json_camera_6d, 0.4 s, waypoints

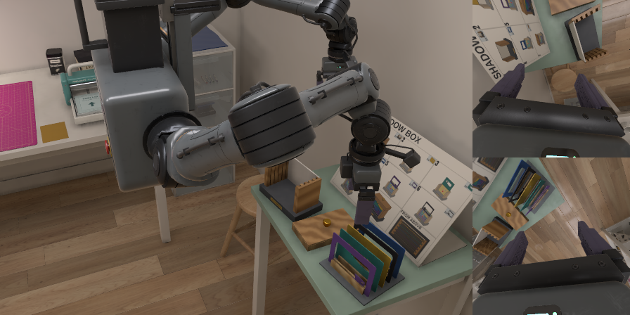R 264 94 985, 5 78 62, -7 63 -78, 94. L 303 -178 1366, 6 85 52, -100 2 8, 94. Base. Camera 999, 1 -81 -59
{"right": {"position": [0.264, 0.094, 0.985], "rotation": [0.996, 0.002, -0.084, -0.067, 0.627, -0.776], "gripper": 0.094}, "left": {"position": [0.303, -0.178, 1.366], "rotation": [-0.060, 0.523, -0.850, -0.996, 0.023, 0.084], "gripper": 0.094}, "base": [0.000, 0.000, 0.000]}

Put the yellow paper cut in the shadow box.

{"right": {"position": [0.262, 0.095, 0.985], "rotation": [0.996, 0.002, -0.084, -0.067, 0.627, -0.776], "gripper": 0.094}, "left": {"position": [0.302, -0.177, 1.366], "rotation": [-0.060, 0.524, -0.850, -0.996, 0.023, 0.084], "gripper": 0.094}, "base": [-0.057, 0.018, -0.187]}
